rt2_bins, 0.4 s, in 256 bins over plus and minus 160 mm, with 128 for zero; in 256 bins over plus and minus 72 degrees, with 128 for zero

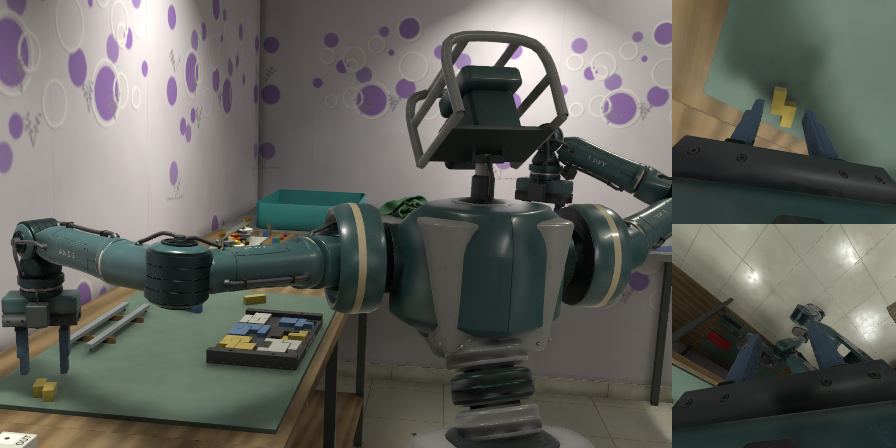R 341 -271 221, -1 0 -100, -78 -62 0, 57. L 98 702 57, 1 -1 -100, -3 -100 1, 49. Base. Camera -1118 485 499, 96 -20 -17, -20 -98 3

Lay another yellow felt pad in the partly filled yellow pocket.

0 128 128 128 128 128 128 122 128 128 123 128 129 128 141 128 128 128
